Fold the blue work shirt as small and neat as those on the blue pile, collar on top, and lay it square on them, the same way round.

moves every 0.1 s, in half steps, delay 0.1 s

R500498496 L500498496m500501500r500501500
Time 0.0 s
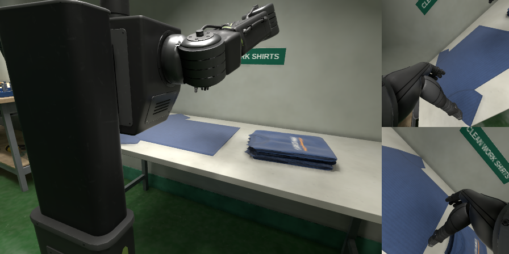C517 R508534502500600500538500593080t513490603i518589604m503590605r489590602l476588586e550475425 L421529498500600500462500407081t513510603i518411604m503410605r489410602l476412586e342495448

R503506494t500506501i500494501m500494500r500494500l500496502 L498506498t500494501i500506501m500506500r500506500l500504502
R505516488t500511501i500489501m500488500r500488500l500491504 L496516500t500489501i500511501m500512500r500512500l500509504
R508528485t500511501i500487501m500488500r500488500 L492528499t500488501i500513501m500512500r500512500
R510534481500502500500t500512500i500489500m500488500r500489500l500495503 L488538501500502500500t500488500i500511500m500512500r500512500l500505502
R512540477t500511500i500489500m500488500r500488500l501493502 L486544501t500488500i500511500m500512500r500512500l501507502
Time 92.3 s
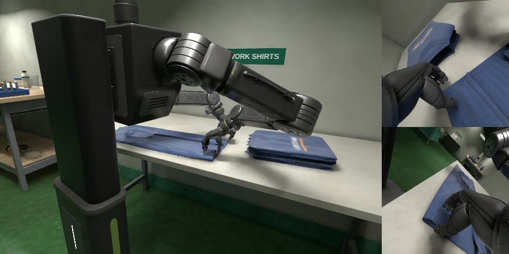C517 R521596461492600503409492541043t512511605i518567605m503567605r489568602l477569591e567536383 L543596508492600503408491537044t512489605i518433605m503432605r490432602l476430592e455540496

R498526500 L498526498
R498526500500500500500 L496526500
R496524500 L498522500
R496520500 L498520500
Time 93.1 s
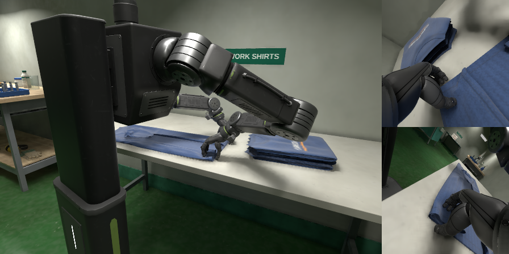C517 R521601461492600504409492541043t512511604i518567605m503568605r489568602l477569591e566538384 L543601508492600503408492537044t512489604i517433605m503433605r490432602l476430592e457541493

Rt501499500
hold
Rt501503500i500499500m500499500r500495500l500495500 L496502500t500497500i500501500m500501500r500505500l500505500
R496502500498500498500t501509500i500496500m500498500r500494500 L494502501498500498500t501491500i500504500m500502500r500506500l500506500
R494502501t501514498i500493499m500496499l500496500 L492502501t501486498i500507499m500503499
R492502501498500496500t502518497i499491499m500495499r500497500l500498500 L490502501498500496500t501482497i500510499m500505499r500504500l500503500
R492502503498500496500t501516496i499491499m500494499r500496500l500496500 L490502501498500496500t501483496i500510498m500507499r500504500l500504500
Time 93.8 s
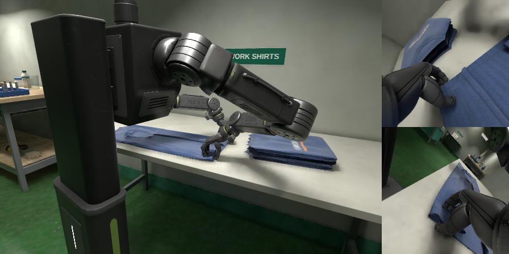C517 R520602461493600503409493541030t513521604i518563605m503565604r489563602l477564591e566539385 L542602508493600503408493537032t513481604i517438605m504435605r490438602l476436592e456542493

R494500501i500492499m500494500r500495500l500495500 Li500507499r500505500l500505500
R494500501t500507498i500493499m500494500r500495500l500495500 L494500499t501491498i500506499m500506500r500505500l501505500
Rt500503500r500495500l500495500 L494500501t500496499r500505500l501505500
R496500502t500503500i500495499m500496500r500496500l500496500 L494500501t500496499i500505500m500504500r500504500l500504500
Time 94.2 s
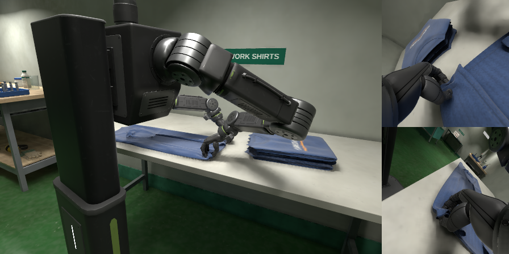C517 R519602461495600502409494541009t514534600i517554604m503557604r489557602l477559591e566539386 L542602509495600502407495537013t514469602i517445604m504442604r490443602l477442592e455543494

R494500501t500501501i500497500r500497500l500496500 L492500501t500498500i500504500r500504500l500504500
Rt500503500i500496500m500497500r500497500l500497500 Lt500494498i500506499m500504499
R494500501r500497500l500497500 L492500501t500494499r500503500l500503500
R494502501t501506498i500495499m500496500r500497500l500497500 L492500501t500492497i500507498m500504499
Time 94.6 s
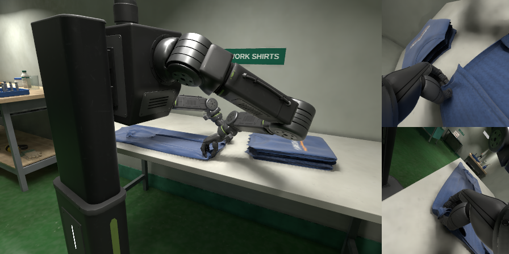C517 R519602461495600502409494541005t513535601i517551604m503554604r489553602l477554591e566539386 L541602509495600502407495537009t514468602i518447604m504446604r490448602l477446592e454543494

R494502501t501506498i500495499r500497500 L492500501t501492497r500502500
R492502501t501507498i500495499m501496500l500498500 L490502503t501491497i500508498m500503500r500502500l500502500
R490502503t501508497i500495498r500498500l500498500 L490502503m500503500
R490502503t501509497i500494498m500497499r500498500l500498500 L490502503
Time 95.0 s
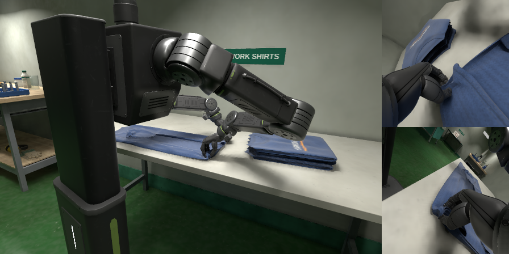C517 R518602462495600503409494541002t513535602i518549604m503551604r489549602l477551591e565539386 L540602509495600502407495537007t514467602i518448604m504447604r490450603l477449592e453543495

Rm500497499r500498500l500498500 Lt500491497i499508498m500504499r500502500l500501500
L492502501
Rt501509496i499493498r500499500 Lt501490497i499509498l500501500
Rr500499500l500499500 Lr500502499l500501500
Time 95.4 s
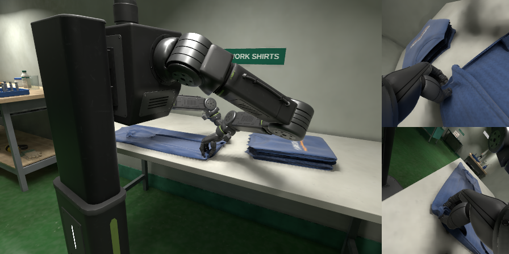C517 R517602462495600503409494541001t513536602i518549604m504550604r489547602l477549591e565539387 L540602509495600502407495537006t514467602i517448605m503448604r489451603l477450592e452544495

Lt501489496i500509497m500504499l500502500
Rm500497499 Li500510497r500502500
Rt501510496r500499500
Lt501488496m500504499
Ri500493498
Lr500502499l500501500
Lt501487495i499511496m500505498
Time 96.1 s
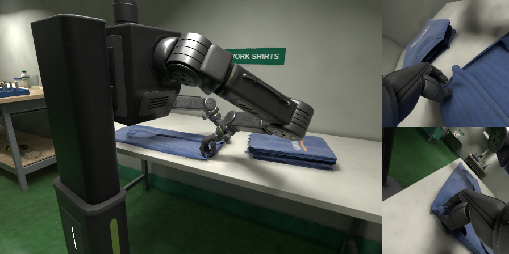C517 R517601462495600503409494541001t513535602i518549604m503549604r489546602l476548591e565539387 L539601509495600502407495537006t514467603i518448605m503449605r489453602l476453592e452544495

R498498500l500499500 L496500502
R498492498 L494494501
R498486498r500499500 L494486503
R496478498 L492480503502500502500
R494472497500500502500m500497499 L492474503
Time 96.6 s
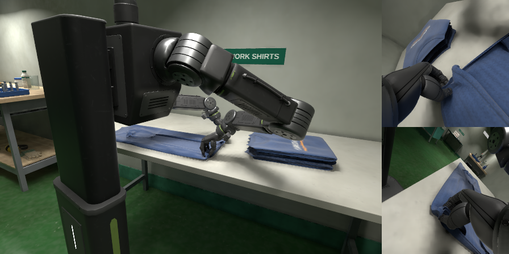C517 R517600462495600502409495541001t513536602i518548604m503549604r489546603l476547591e566538387 L539600510495600502407494537005t514467603i517449605m503450604r489454602l476453592e451543496

R494468497e508484501 L492470503
R494468497e508482501 L492466503e496484516
R494464499502500502500i499493498 L492464503500500502500
R494462501 L492462503
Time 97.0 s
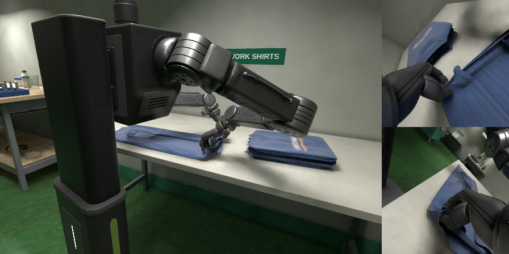C517 R517595462494600503409493541001t513536602i518548604m503549604r489546603l476547591e567536386 L538595511494600503408493537005t514467603i517449605m503450604r489454602l476453592e450541499

R492458501t501511496 L490458503
R490456503 L488454503
R488452503m500496499 L488452503
R485450505i500492497r500499500l501499500 L488450503
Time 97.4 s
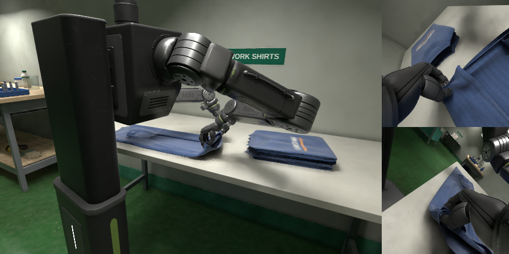C517 R515588462493600503409493541001t513536602i517548605m503549604r489546603l476547591e568533386 L537588511493600503408493537005t514467603i517449605m503450604r489454602l476453592e448539501

R485450505 L485448505
R483448504t502512495 L483446504
R481448506 L481446506
R479446506 L481448506
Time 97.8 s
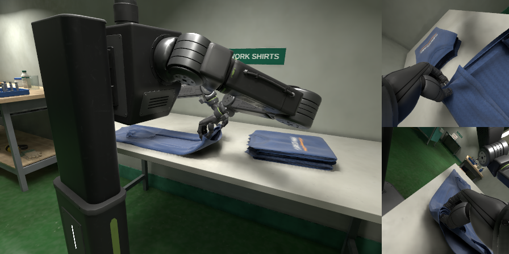C517 R513580463493600503409493541000t513536602i517548605m503549605r489545603l477546591e569531388 L535580512493600503408493537005t514467603i517449605m503450604r489454602l476453592e445537504

R479446508 L479446506e484476521
R477448508 L477446508e479466526
R475448510 L473446509e477462528
R471448509 L471448511e475462526
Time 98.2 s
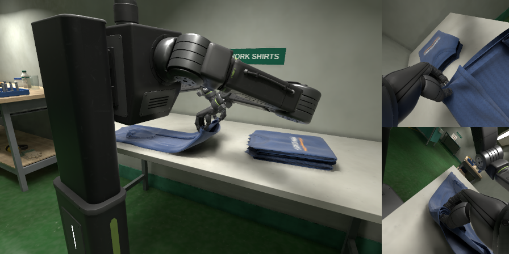C517 R510571465494600503409493541000t513536602i517548605m503549605r489545603l477546591e570528391 L531571514493600503408493537005t514467603i517449605m503450604r489454602l476453592e441532508

R471448511 L471448511e476462524
R469450511 L471450511e476460524
R469450511 L469450511e473454526
R467452511 L467452511e472456523
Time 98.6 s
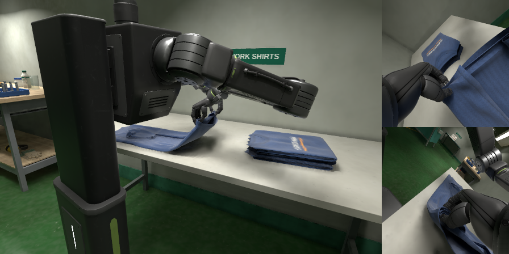C517 R505563467494600503409493541000t513536602i517548605m503549605r489545603l477546591e570525396 L527563516493600503408493537005t514467603i517449605m503450604r489454602l476453592e436526512

R467452513 L467452513r500501500e472462519
R465456513 L465454513e472470515
R467458513 L465456513e472466515
R465460513 L465458513e472464515
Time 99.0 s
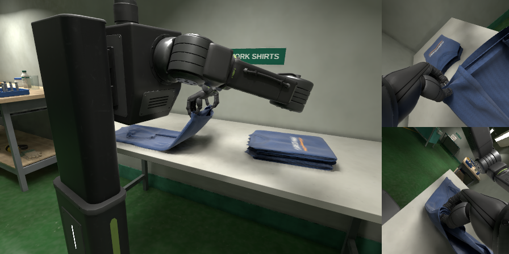C517 R500556469494600503409493541000t513536602i517548605m503549605r489545603l477546591e569523402 L521556518493600503407493537005t514467603i517449605m503450604r489454602l476453592e431520515

R465462513 L467462513e473464513
R465464513 L467464513e473466511
R467466513 L467466513e471468509
R467468511 L467468511e475474508
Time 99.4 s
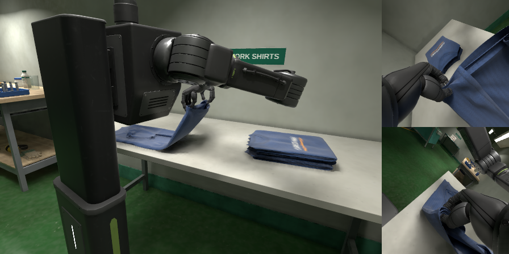C517 R494550471494600503409493541000t513536602i517548605m503549605r489545603l477546591e567520408 L516550520494600503408493537005t514467603i517449605m503450604r489454602l476453592e426514518

R469470511 L467470511e473482505
R469474511 L469472511e478486504
R471476509 L471474511e476484504
R471478509 L471476509e478480504
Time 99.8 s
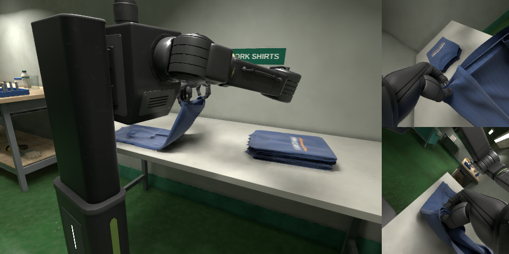C517 R489545474494600503409493541000t513536602i517548605m503549605r489545603l477546591e565518413 L511545522494600503408493537005t514467603i517449605m503450604r489454602l476453592e421511518

R473478507 L473480509e480478504
R473480507 L475480508e482480502
R475482508 L477484508e484484502
R481486506 L481484506
